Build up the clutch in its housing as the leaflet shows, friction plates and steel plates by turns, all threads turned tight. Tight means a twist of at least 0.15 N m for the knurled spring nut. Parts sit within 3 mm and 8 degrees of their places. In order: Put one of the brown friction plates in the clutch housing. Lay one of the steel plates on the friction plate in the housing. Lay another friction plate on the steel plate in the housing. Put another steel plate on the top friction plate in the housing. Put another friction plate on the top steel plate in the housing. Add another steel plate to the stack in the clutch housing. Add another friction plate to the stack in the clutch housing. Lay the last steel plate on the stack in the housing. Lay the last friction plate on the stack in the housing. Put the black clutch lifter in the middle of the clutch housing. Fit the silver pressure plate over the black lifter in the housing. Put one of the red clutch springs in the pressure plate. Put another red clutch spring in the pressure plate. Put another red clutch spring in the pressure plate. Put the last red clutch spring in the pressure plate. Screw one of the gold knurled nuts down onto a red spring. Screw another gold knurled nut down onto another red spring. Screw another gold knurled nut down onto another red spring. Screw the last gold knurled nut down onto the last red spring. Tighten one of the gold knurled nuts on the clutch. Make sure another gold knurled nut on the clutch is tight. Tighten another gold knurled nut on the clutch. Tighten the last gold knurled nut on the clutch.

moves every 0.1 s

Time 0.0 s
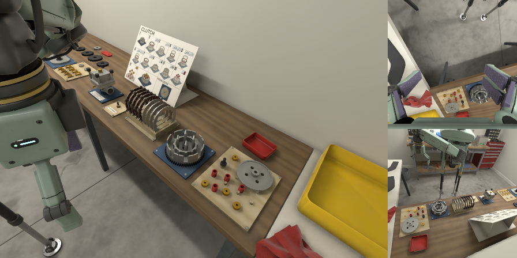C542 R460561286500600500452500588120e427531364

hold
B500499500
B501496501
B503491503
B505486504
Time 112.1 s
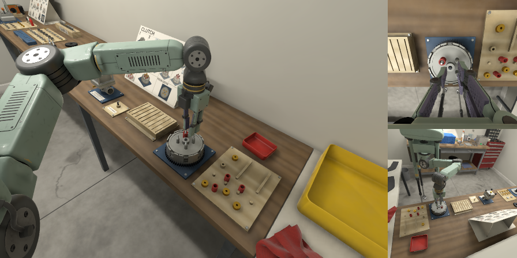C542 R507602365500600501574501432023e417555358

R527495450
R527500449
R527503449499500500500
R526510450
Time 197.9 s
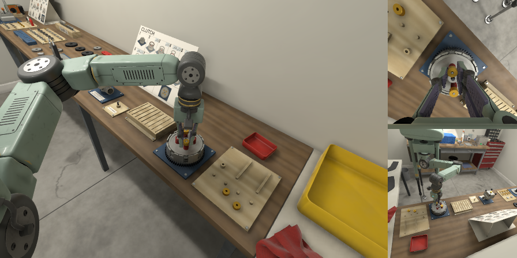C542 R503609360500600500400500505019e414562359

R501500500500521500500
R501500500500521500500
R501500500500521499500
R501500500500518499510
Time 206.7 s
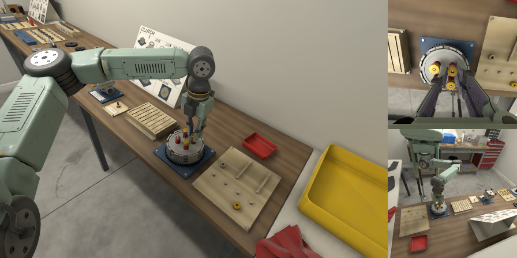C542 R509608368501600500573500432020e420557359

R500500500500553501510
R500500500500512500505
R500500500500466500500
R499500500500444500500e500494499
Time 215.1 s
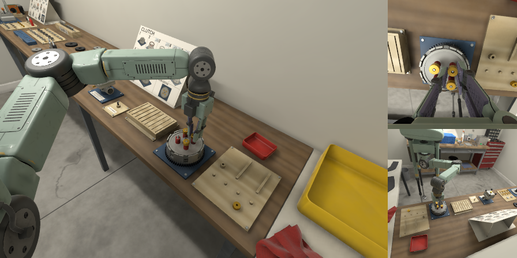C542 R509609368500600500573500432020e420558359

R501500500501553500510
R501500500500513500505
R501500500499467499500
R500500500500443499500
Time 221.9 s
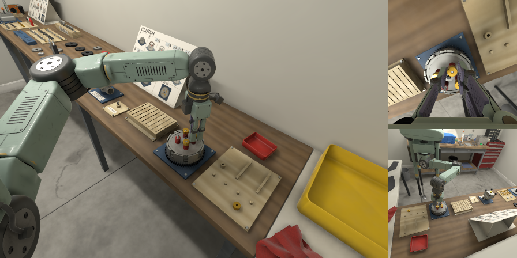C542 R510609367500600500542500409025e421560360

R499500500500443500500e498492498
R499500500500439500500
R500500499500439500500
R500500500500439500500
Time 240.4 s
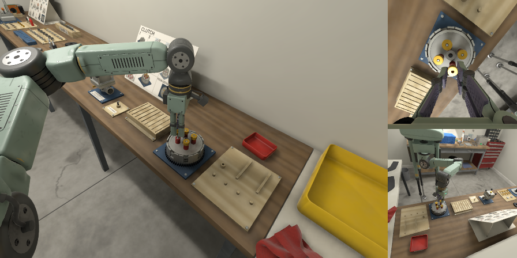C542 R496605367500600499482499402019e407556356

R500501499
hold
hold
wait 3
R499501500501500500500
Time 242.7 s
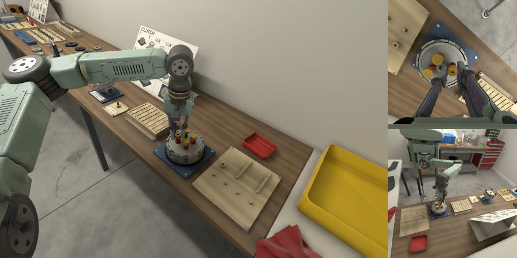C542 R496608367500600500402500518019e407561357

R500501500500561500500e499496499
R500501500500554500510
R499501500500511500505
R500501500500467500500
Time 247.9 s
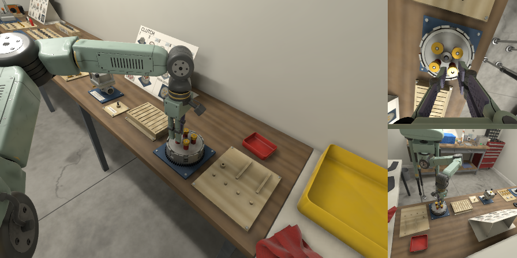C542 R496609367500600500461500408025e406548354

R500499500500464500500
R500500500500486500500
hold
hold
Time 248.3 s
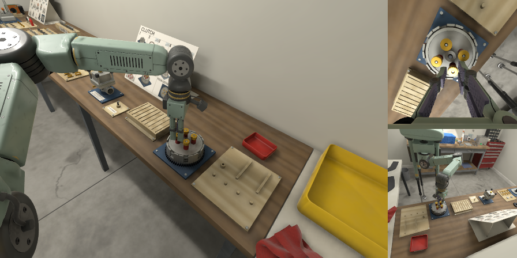C542 R496609367500600500482500402025e406546353

R500499500500525500491
R500499499500550500500
R500500499500560500500
R500501500500562500500
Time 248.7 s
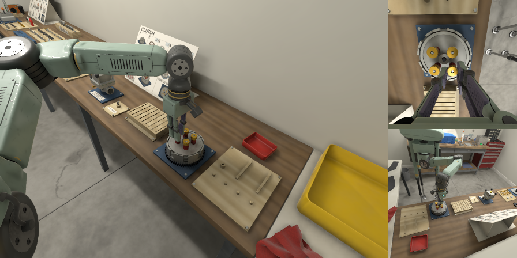C542 R496608367500600500425500434020e406550354

R500501500500562500500
R500501499500562500500
R500501499500560500500
R499501499501562500500
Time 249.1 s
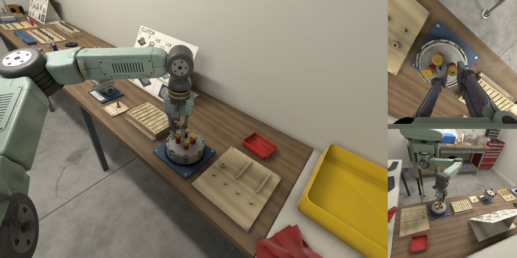C542 R496608367500600500402500519019e406557356

R499501499501561500500
R499501499500553500510
R499501500499512501505
R499500500499467501500
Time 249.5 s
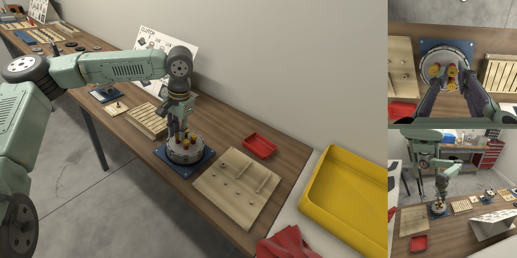C542 R496609367500600500413500548025e407560357

R500499500500443500500
R500500500500438500500
R500500501500439500500
R500500501500440500500
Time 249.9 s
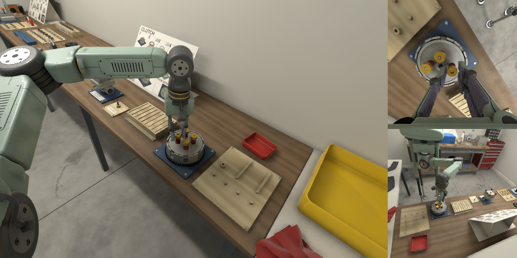C542 R496609367500600500404500473025e406556356

R500500501500438500500
R500500500500438500500
R500500500500438499500
R500500500500446499491
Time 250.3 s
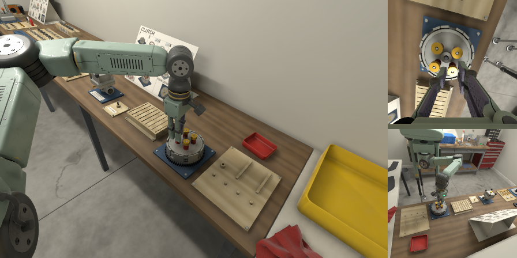C542 R495609367500600500460500408025e406549354

R500500500500488500500
R500500500500533500500
R500500500500556500500
R500500500500560500500
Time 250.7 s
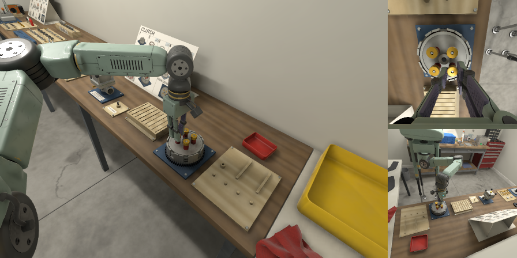C542 R496609367500600500425500434020e406551354

R500500500500562500500
R500500500500562500500
R499500499501562500500
R499500499501561500500
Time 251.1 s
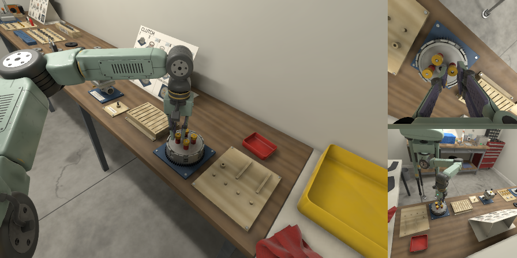C542 R496609367500600501402500519020e406558356

R499500499500561500500
R499500500500553501510
R499500500500511501505
R499500500500466500500
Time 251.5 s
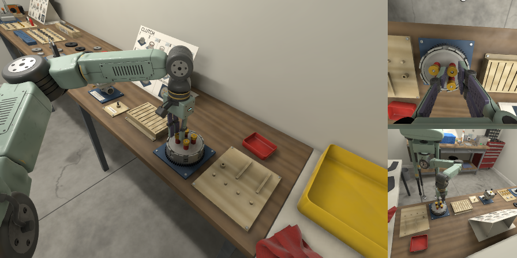C542 R495609367500600500418500557025e407561357

R500500500499443500500
R500500500499438500500
R500500500500440500500
R500500500500438500500
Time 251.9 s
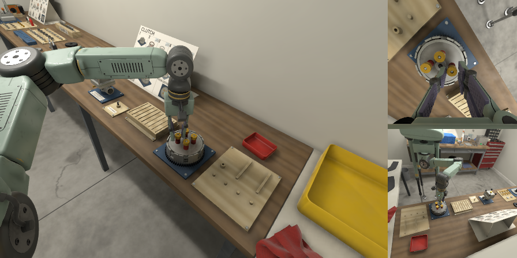C542 R495609367500600500404500473025e406556356

R500500500500439500500
R500500501500438500500
R500500500500439499500
R499500500500448499491
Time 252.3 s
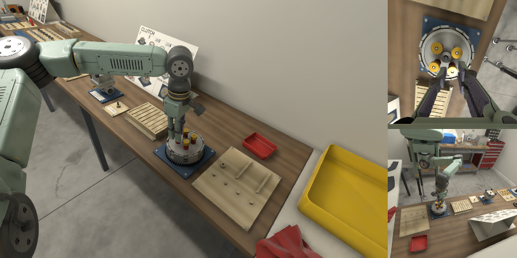C542 R495609367500600500460500408025e406550354

R500500500500488500500
R500500500500533500500
R501500499500557500500
R501500499500562500500
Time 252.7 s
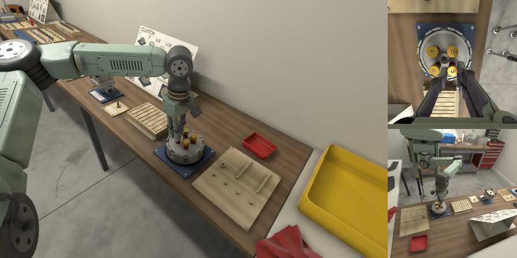C542 R495609367500600500425500434020e406552355

R500500499500563500500
R500500498500564500500
R500500498500563501500
R499500498500562501500
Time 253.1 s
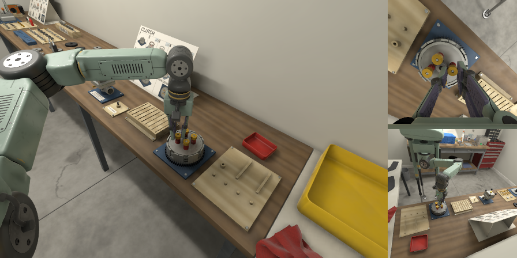C542 R496609367500600501401500517020e406558356

R499500498500562501500
R498500498500555501510
R498500499499512501505
R499500500499468500500
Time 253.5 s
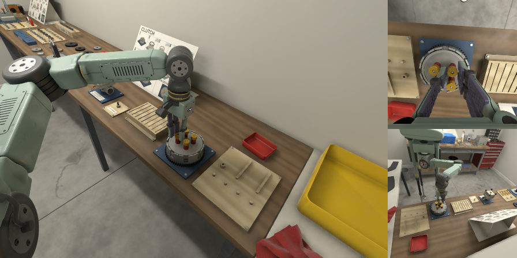C542 R495609367500600500417500556025e407562357

R500500501500444500500
R500500500500440500500
R500500500500440500500
R500500500500440500500
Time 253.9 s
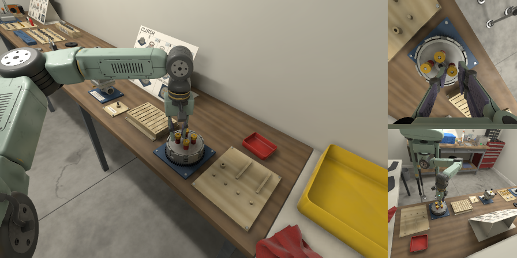C542 R495609367500600500404500473025e406557356

R500500500500438500500
R499500501500438500500
R500499501500439499500e498482494
R500500500500442499500
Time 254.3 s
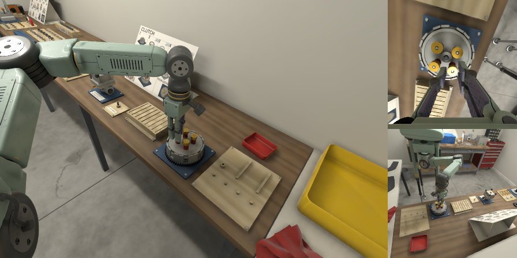C542 R495609367500600500461500408025e406550354

R500500499500464500500
hold
R500500500500498500500
hold
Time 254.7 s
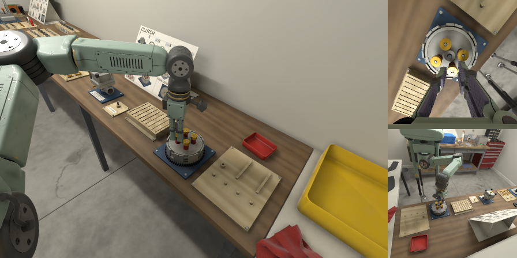C542 R495609367500600500482500402025e406547353

R500500500500504500491
R500500501500525499500
R501499501499547499500
R501500500500559500500
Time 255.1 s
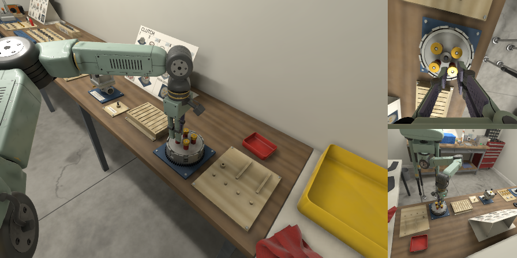C542 R496609367501600499440500420020e406550354

R501500500501560500500
R500500500501561500500
R500500500500561500500
R500500500500562500500
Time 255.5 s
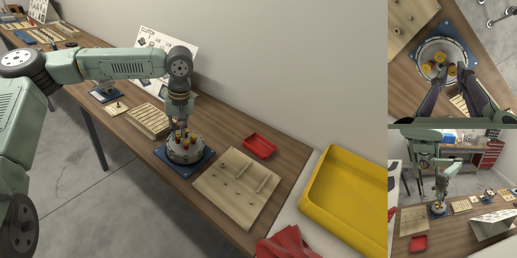C542 R496609367500600500400500495020e406557356

R500500500500561500500
R499500500501562500500
R499500500501552500510
R499500500500512500505
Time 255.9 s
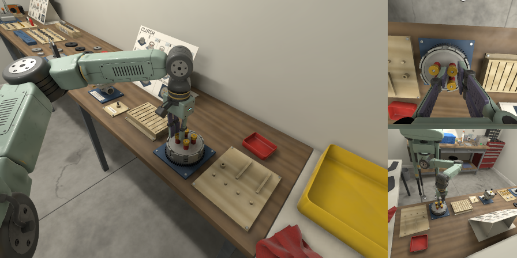C542 R496609367500600500425500566024e407562357

R500500500499467500500
R500500500499444500500
R500500500500440500500
R500500500500438500500
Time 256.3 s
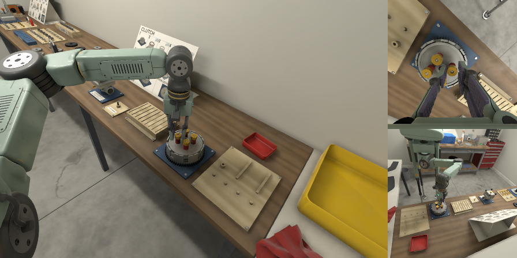C542 R496609367500600500400500494025e406558356

R500500500500438500500
R500500500499439500500
R500500501499438500500
R500499501499438500500
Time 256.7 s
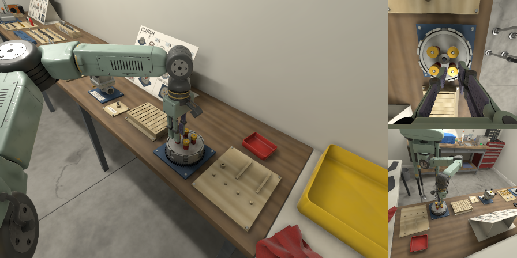C542 R496609367500600499442500418025e406552355

R500500500500448500491
R500500500500489500500
R500500499500534500500
R500500500500556500500
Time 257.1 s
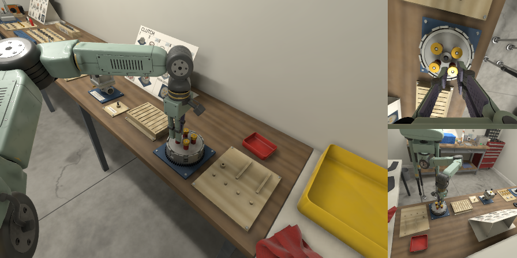C542 R496609367500600500440500420020e406551354

R500500500501560500500
R500500499501561499500
R500500499500561500500
R499500499500562500500
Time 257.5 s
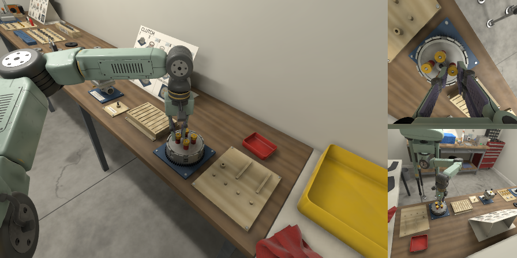C542 R496609367501600500400501496020e406557356

R499500499500561500500
R499500500500561500500
R499500500500553500510
R499500500500510500505
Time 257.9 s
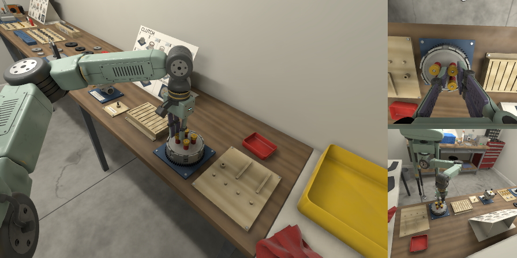C542 R496609367501600499426501567022e407563357

R499500500500466501500
R500500500500443501500
R500500500500440500500
R499500501499440500500
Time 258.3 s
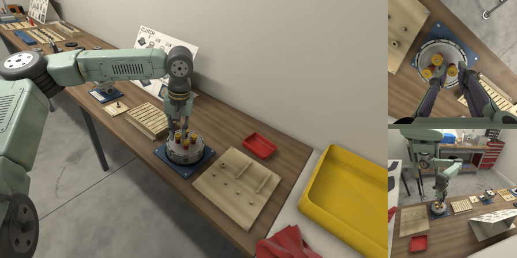C542 R495609367500600500400500495025e406559356

R500500501499438500500
R500500500500438500500
R500500500500438500500
R500500500500440500500
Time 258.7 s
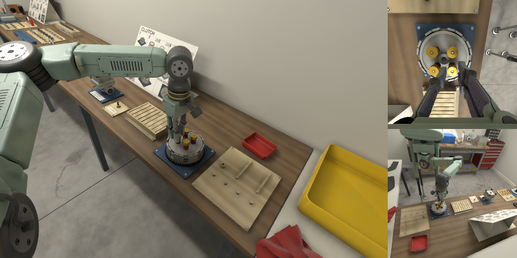C542 R495609367500600500442500419025e406553355

R500500500500447500491
R500500500500487500500
R500499500500533499500
R500500500500556499500
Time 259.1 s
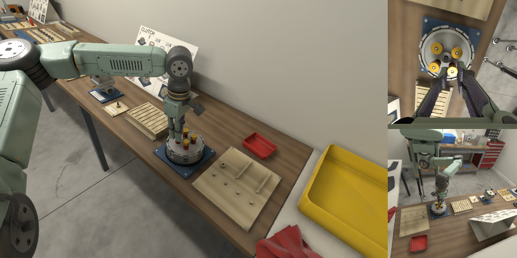C542 R495609367501600500441500420020e406551354

R500500500500562500500
R500500500501561500500
R500500499501561500500
R500500499501562500500
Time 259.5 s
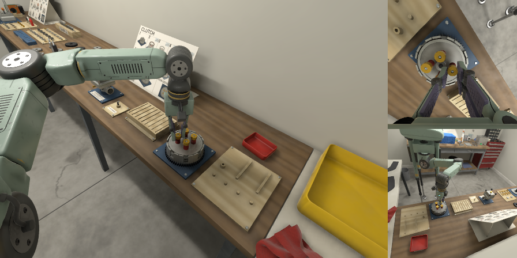C542 R496609367501600500400501496020e406558356

R499500499500562500500
R499500499500561500500
R499500499500553500510
R499500499500513501505
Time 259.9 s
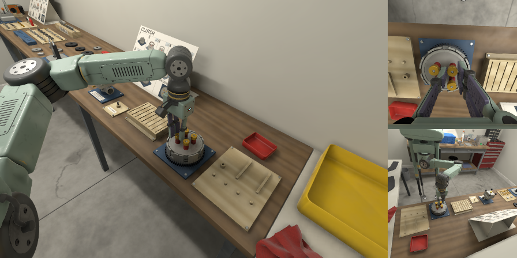C542 R496609367501600500426501567024e406563357

R499500500500467500500
R500500501499444500500
R500500501499438500500
R500500500499438500500
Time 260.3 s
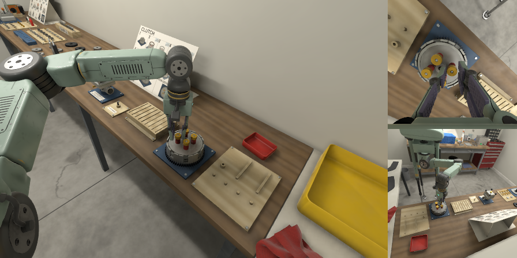C542 R495609367501600500400501494025e406559356

R500500500500438500500
R500499500500439500500
R500500500499438500500
R500500500499439500500e500482495
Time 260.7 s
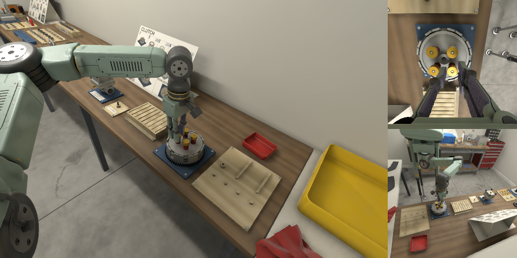C542 R495609367501600500442500418025e406553355

R500500500499442500500
R500500500500464500500
R500500500500486500500
R500500501500498500500
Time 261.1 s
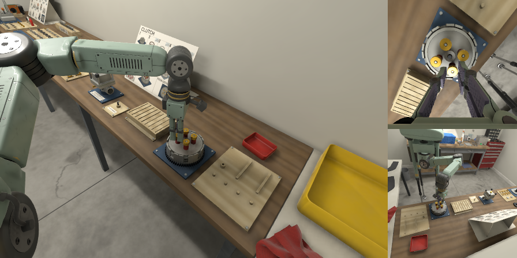C542 R495609367500600500482500402025e406548353

hold
hold
hold
R500500499501525500491
R500500499501550500500
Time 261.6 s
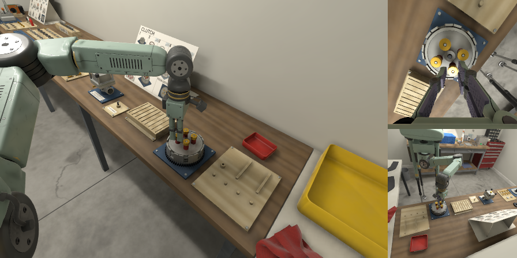C542 R495609367500600500469500405023e406549354

R501500499500560501500
R500500500500561501500
R500500500500561500500
R500500499500561500500
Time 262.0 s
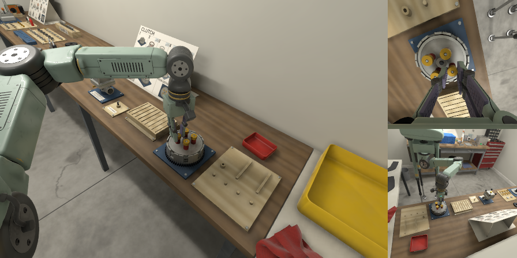C542 R496609367500600500407500463020e406556356

R500500499500562500500
R500500499500561500500
R499500499500561500500
R499500499500553500510
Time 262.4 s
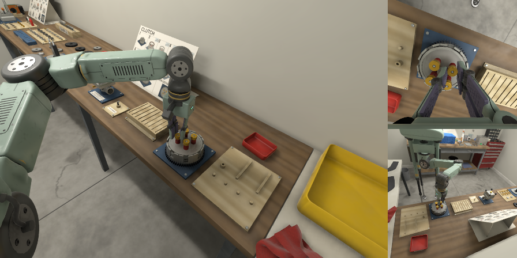C542 R496609367500600500413500550020e407561357

R499500499500512500505
R500500500500466500500
R500500501500443500500
R500500501500440500500
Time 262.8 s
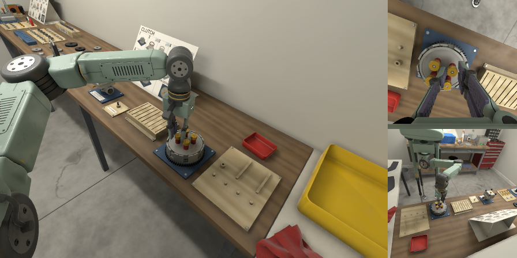C542 R496609367500600500404500528025e406560357

R500500500500438500500
R500500500500437500500
R500500500500439499500
R500500501500440499500
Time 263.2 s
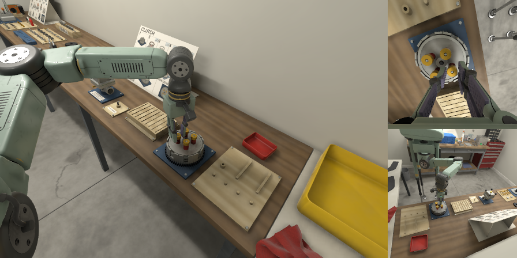C542 R496609367500600501418500442025e406554355

R499500500500439499500
R499499500499447500491
R500500500499488500500
R501500500500533500500
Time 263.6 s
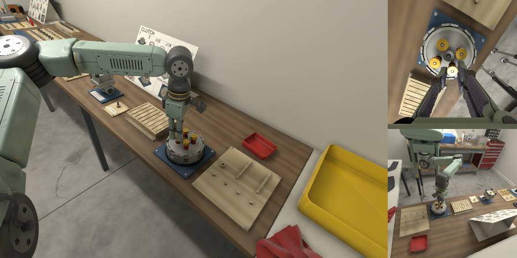C542 R495609367500600500467500406021e406550354

R501501499500557500500
R501501499500562500500
R500501498500564500500
R500501498500564500500
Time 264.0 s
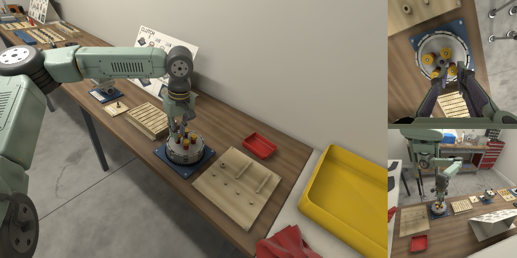C542 R496609367500600500408501462020e406556356

R500501498500563501500
R499501498500563501500
R499501498500563501500
R498501498500555501510
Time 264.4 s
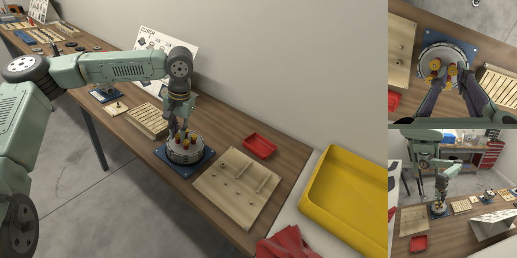C542 R496609367500600500418500558020e407562357

R498501499500512501505
R500500500500467500500
R500500501499445500500
R500499501500440499500
